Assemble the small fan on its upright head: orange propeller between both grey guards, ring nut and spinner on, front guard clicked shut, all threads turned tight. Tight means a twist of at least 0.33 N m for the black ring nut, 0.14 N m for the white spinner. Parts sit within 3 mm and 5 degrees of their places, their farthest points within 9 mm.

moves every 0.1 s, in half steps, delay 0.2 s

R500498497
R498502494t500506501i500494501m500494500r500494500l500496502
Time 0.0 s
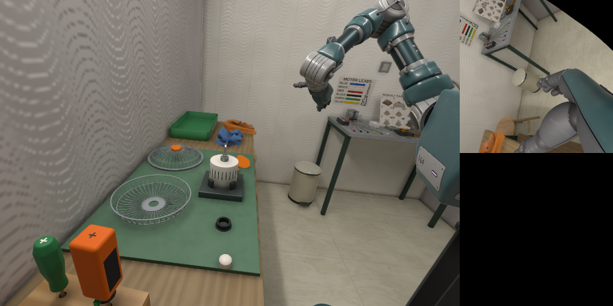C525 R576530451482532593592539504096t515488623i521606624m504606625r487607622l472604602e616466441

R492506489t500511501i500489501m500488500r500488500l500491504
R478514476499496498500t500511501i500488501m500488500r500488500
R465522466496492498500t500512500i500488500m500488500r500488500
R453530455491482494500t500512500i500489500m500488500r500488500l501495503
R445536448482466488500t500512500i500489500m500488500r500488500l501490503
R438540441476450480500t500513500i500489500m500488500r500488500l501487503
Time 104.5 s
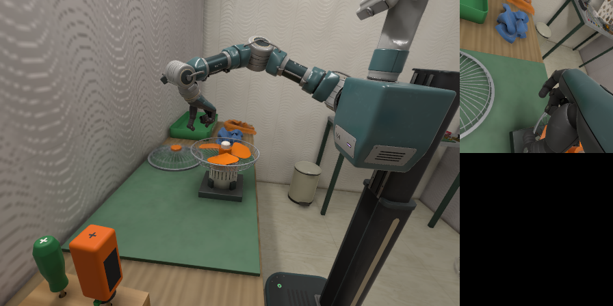C525 R474571443500600499547501588037t515511612i515582613m506544575r490540566l479539560e527499466

R451540548501384502500e533518573
R451540548501386502500e541532584
R452540547500386503500e548536586
R453540544500390503500e551546584
R458538540501400504500e545554573
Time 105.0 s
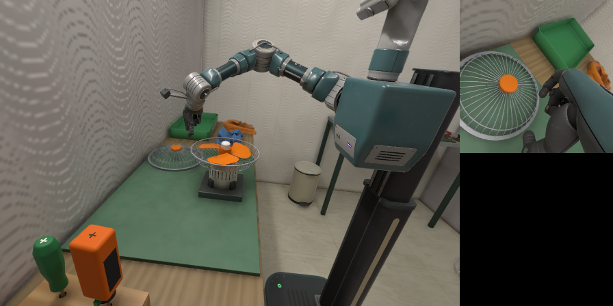C525 R460582457502600499445501583037t515511612i515582613m506543575r490540566l479539560e536504484

R461536538501414504500
R466532535500438503500
R469528529500462503500
R477520519500482503500
R485512513
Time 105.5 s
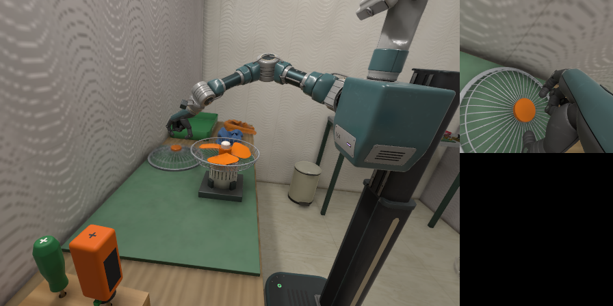C525 R451591466501600500407501536037t515511612i515582613m506543575r490540566l479539560e542514495

R494506505498498501500
hold
hold
hold
hold
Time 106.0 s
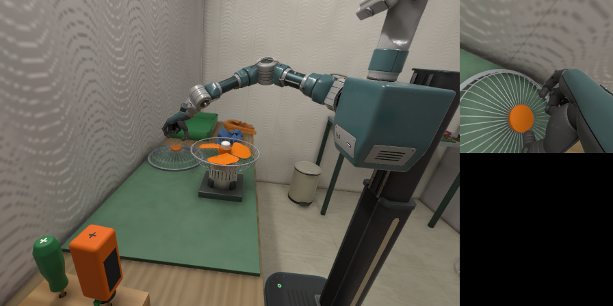C525 R448593468501600500405501531037t515511612i515582613m506543575r490540566l479539560e542516495

R502506499
R503516498
R505530496
R504540495
R505542496501500502500
R503534498
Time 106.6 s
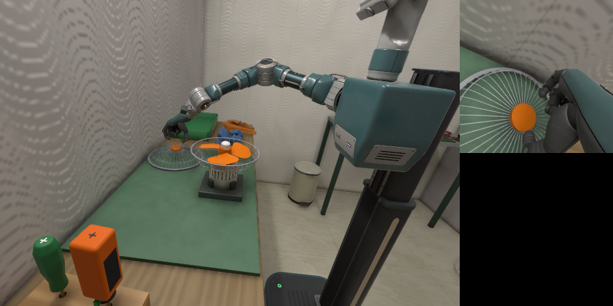C525 R448598468500600499405501531037t515511612i515582613m506543575r490540566l479539560e541518495

R503522498
R500514497
hold
hold
hold
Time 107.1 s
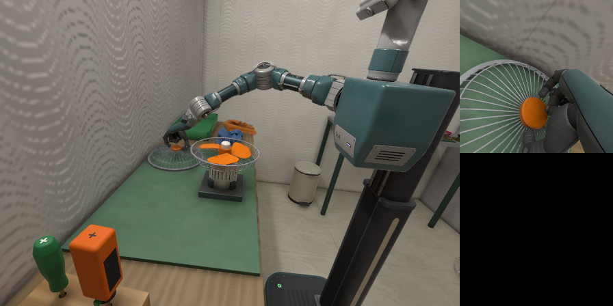C525 R448605468500600500405500531037t515511612i515582613m506543575r490540566l479539560e540521494

R503504498t501503496i500497496
R503508498t501505494i501495494
R502510499t501505495
R502508499t501504497i500501500
Rt501505499
R503502498t501508499i501491498m500500498r500500498l500500499
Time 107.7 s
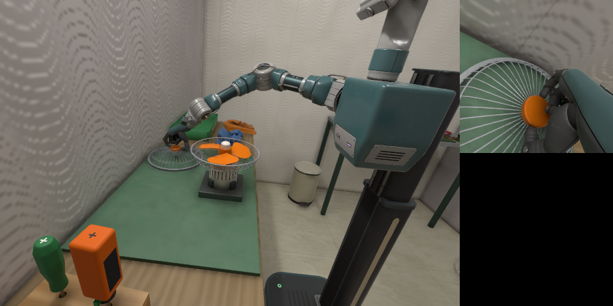C525 R448606468500600500405500531030t516516607i516578608m506543575r490540566l479539560e540522494

R502496499t501516497i503482494m500500497r500500497l500500497
R502484499t502522494i504476490m500500497l501500497
R505458496t502521494i504479492m500500497r500500497
R507434493i503481492m500500497r500500497l501501497
R513412488t501518494i503483494m500500497
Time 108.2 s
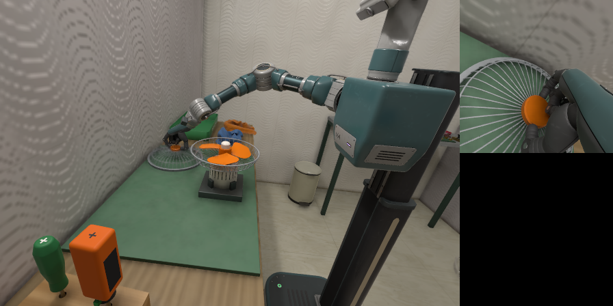C525 R448605468500600500405500531026t516519607i516576607m506544572r490540564l479539557e541520495

R517398483t501517494i502484494m500500497r500500497e521450509
R521388478t501515495i503485495m500500497r500500497l500500498e522446506
R526388471i502486495m500500497l500500498e521450505
R533392467t501514496i502487496m500500497r500501497l500500498e525456507
R540398459t501513496m500500497l500501498e524458505
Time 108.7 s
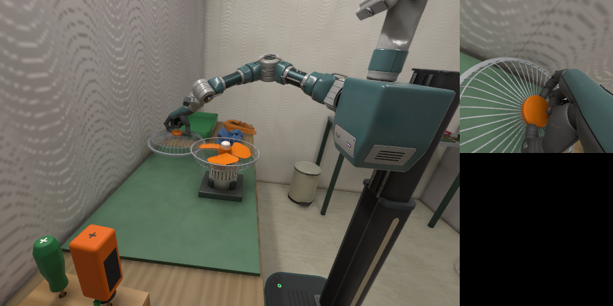C525 R452582465499600500405499531026t517519607i517576608m506544567r490540559l479540554e546509497

R550412446e521460502
R561426434t500513496i502488496m500501498r499501499e519462499
R569440425l500501499e518466497
R574452422t500512496i502488497r499501499e513468493
R577464419r500502499e507470490
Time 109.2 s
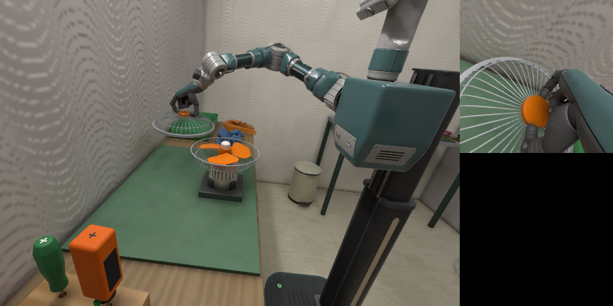C525 R463559453499600500405499531026t517519607i516576608m506544563r490541557l479541551e552498498

R580472415e502470486
R580480415e496472481
R580486415e492470476
R581496414
R580504415
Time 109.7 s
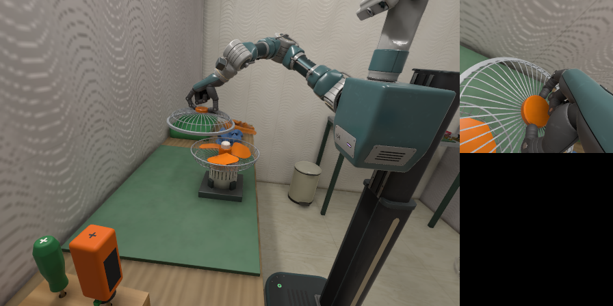C525 R483552433499600500405499531026t517519607i516576608m506545563r490543556l478542551e552490494

R569518425
R557530439
R538542460
R522548476
R510542490
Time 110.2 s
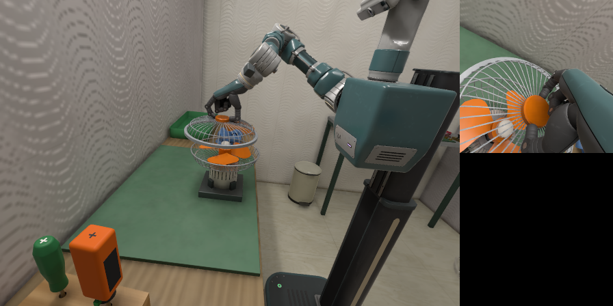C525 R500556416499600500405499531026t517519607i516576608m506545563r490543556l478542551e546486485

R504526495e490508497
R502512499e497500500
hold
hold
hold
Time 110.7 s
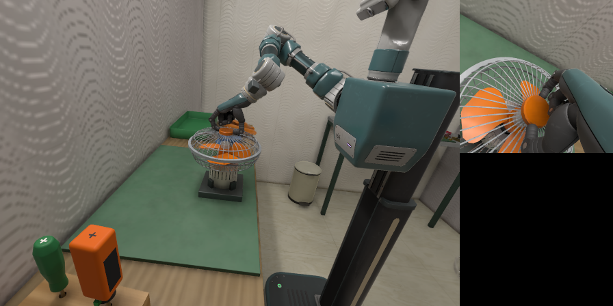C525 R502563414500600500405500531026t517519607i516576608m506545563r490543556l478542551e543488483

R500502497499500498500
R503506498
R503512498499500498500
R504516499497500500500
R503520498
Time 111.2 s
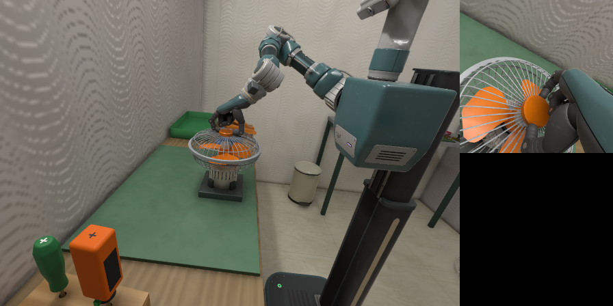C525 R502565414501600499405501531026t517519607i516576608m506545563r490543556l478542551e543489483

R504520499
R503518498
R502522499
R502528499
R500532497t501513497i502486496
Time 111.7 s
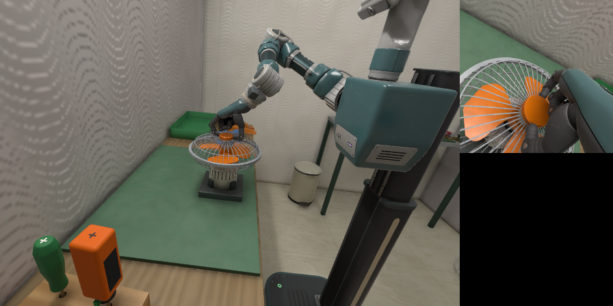C525 R502568414500600498405500531026t516519606i516577607m506545563r490543556l478542551e542491484

R500534497t501514497i502485496
R499536498t501515497i502483496
Rt502516496i503482495
Rt502517496i503481495
R499532498
R499528498
R499518498
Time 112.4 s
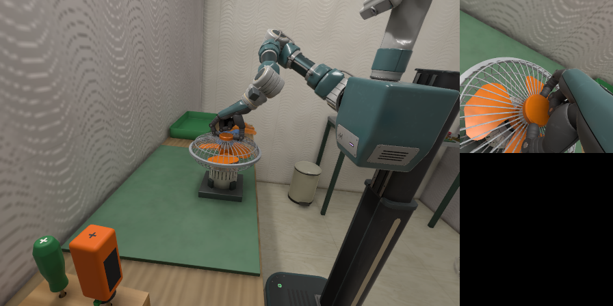C525 R502568414499600497405500531026t516520605i516578606m506545563r490543556l478542551e541492484

R499508498
R499500498
R500492497
R500490497
R500490497
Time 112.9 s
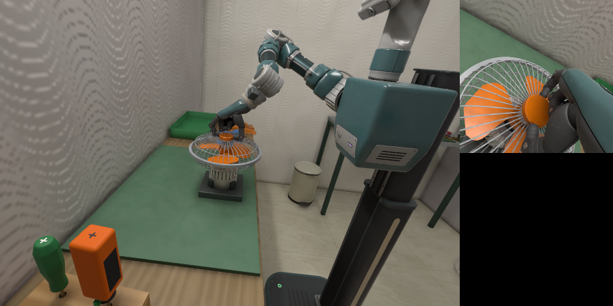C525 R502568414501600498405501531026t516520606i516576607m506545563r490543556l478542551e542491484

Rt501516495i502484495
R500490497t501515495i502485495
Rt501514495i502486495
Rt501513496i502487495
Rt501512496
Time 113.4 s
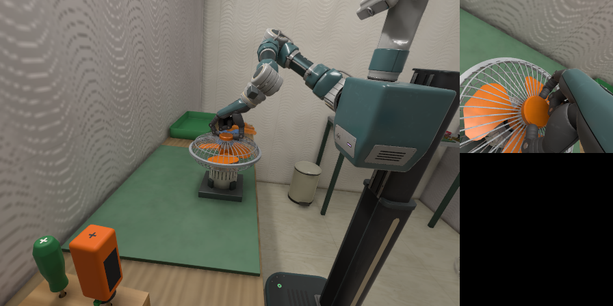C525 R502567414501600498405502531026t516519607i516576608m506545563r490543556l478542551e542491484

Rt501506498i501494498
R503494498t500501500i500500501
R503496498t500499500i500502500
Rt499498500i500503500
R502496499t500497501
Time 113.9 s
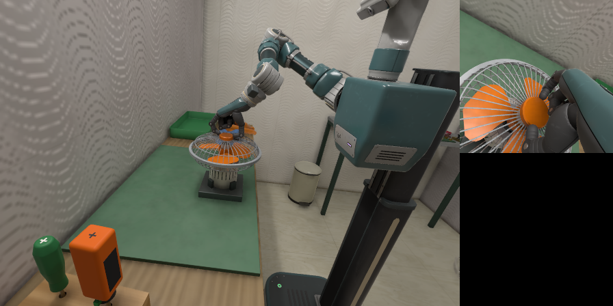C525 R502566414501600498405501531026t516519608i516576608m506545563r490543556l478542551e542490484

R502492499t500492507i499507507m500499505r500499502l500499501
R503480498t500489512i499507512m500500506r500498506l500498505
R503464498t500491511m500500506r500498504l500498504e517480503
R508452497502500503500i500504506m500500506r500497504l501499506
R516446498507500513500t499499502m500499505r500498504
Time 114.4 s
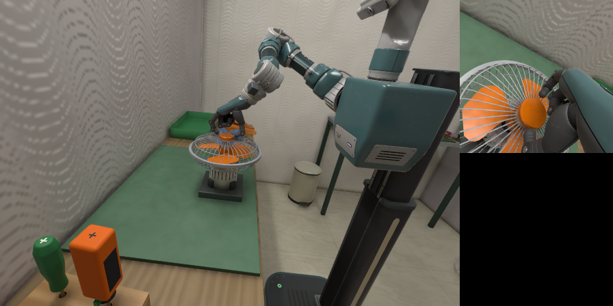C525 R502563414501600498405501531040t515509617i515585617m506544568r490541559l478540553e544488485

R527444500508500521500m500499504l501500504
R537440503510500527500t500499500l500500502
R542444504512500526500m500500501r500500502
R541454502510500525500t501500500r500501501l500500501
R532468499507500517500r500501501
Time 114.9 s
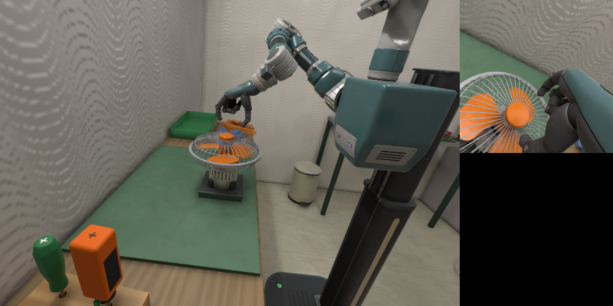C525 R507549416486599503406485531044t515506620i515587621m506543574r490539564l479539559e551480484

R520480500r500501501
R512488499501500502500
hold
hold
hold
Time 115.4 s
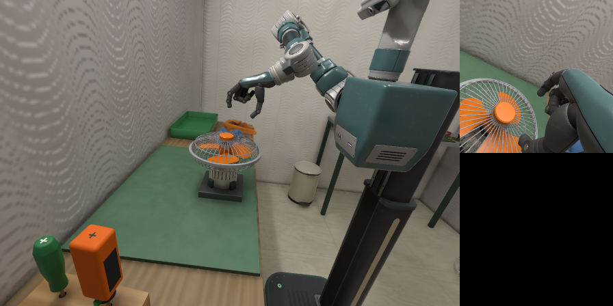C525 R512543416476597507408475530043t516507620i515587621m506543574r490540566l478539560e554476483

hold
hold
hold
hold
hold
